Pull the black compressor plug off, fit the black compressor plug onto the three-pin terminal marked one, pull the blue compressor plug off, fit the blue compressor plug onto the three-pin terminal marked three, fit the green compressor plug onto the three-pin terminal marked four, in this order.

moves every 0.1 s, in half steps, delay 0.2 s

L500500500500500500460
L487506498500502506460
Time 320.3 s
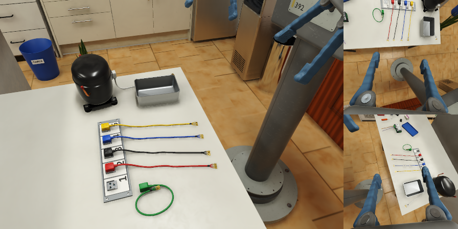C544 R529567422483573434405470492124e514560533 L566571367458590512498485599124e635554300

L466514495499504517460
L447524491499506525500
L433530490498506531460
L423536488498506534460
L417540488499506535460
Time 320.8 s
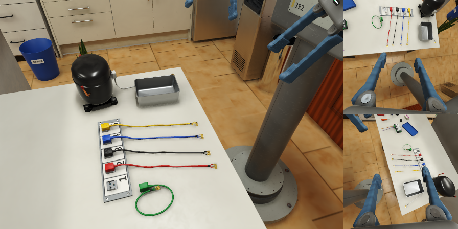C544 R529567422483573434405470492124e514560533 L560573366450586513501486599084e636558300

L414546488499506538460
L411548488499506538460
L409552488501508540476
L404554486501508540500
L402556483501508540500
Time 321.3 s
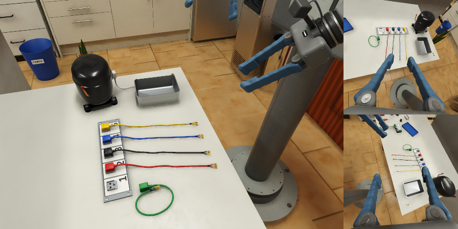C544 R529567422483573434405470492124e514560533 L541583364430570516510487599038e641572301

L399558483502510541500
L398560481502510541500
L398560478503512540500
L397558477503512537500
L394558477505512536500
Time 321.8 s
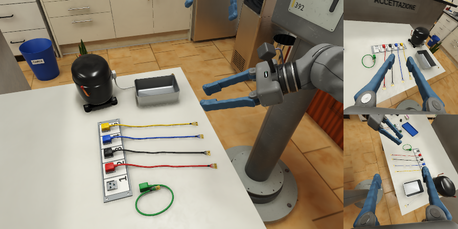C544 R529567422483573434405470492124e514560533 L519596361415546524521490597036e645590308

L394558477505510533500
L392558478505510533500
L401552479504506529500
L410544481503500524500
L420540483503496521500e437516529
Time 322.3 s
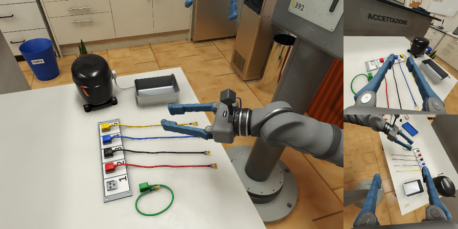C544 R529567422483573434405470492124e514560533 L496608357409523534533492594036e638602316

L417540485503492519500
L410544486504486520500
L407546492506480516500
L411548496506474513500
L418544501505470506500
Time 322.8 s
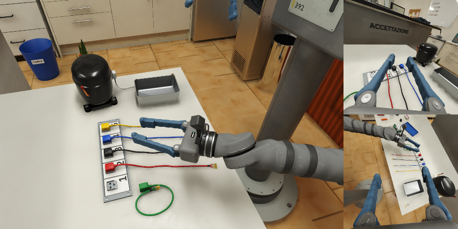C544 R529567422483573434405470492124e514560533 L477617355405507531531494595036e623609326

L426538507506470500500e431476519
L434526513504472496500
L446526505502472490500
L456532499500472482500
L462534502497474473500
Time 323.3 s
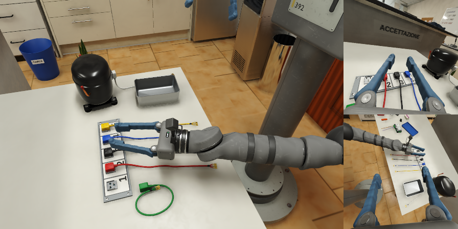C544 R529567422483573434405470492124e514560533 L460625358401503512512490599036e608613339

L467532511498476467500
L472538517498478462500
L478548517498478459500
L484550515498478456500
L490548509500478455500
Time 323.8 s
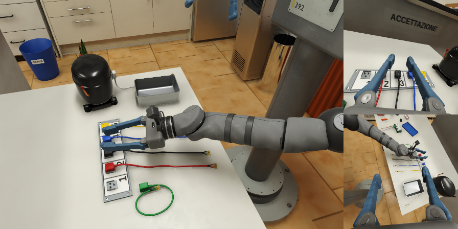C544 R529567422483573434405470492124e514560533 L452632359403523493491492599036e593595336

L494538502500480457500
L497528500501484465500
L497516500501488475500
L500508500
hold
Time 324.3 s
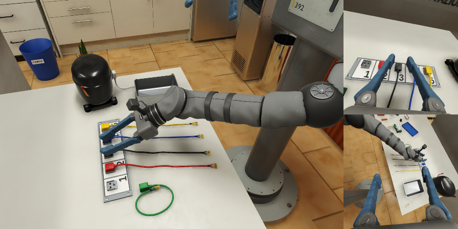C544 R529567422483573434405470492124e514560533 L450641360416550479476499597036e580584343

hold
hold
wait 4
L500518497
L500532494
L500536494
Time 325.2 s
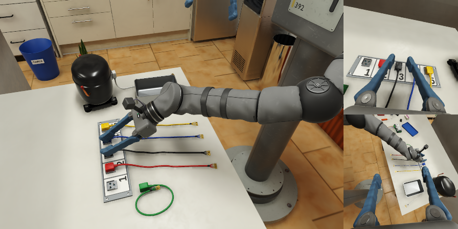C544 R529567422483573434405470492124e514560533 L450641360418553478474500596036e578582345

L500526497
L500514500
hold
hold
L500500500500500500464
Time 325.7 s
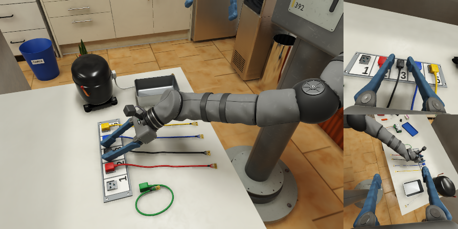C544 R529567422483573434405470492124e514560533 L450647360418553478474500596036e578585348

hold
hold
hold
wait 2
L500500500499500499500
L498494504492500497500
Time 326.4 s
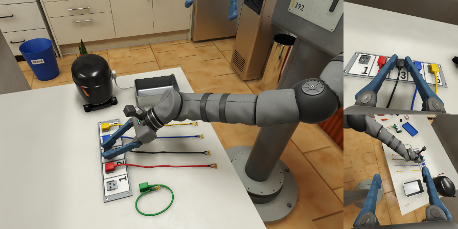C544 R529567422483573434405470492124e514560533 L450647360418553478474500596021e578585348

L497490505488500495500
L499488499501500501500
L500488492517500507500
L499488499507502505500
L497488505487500498500
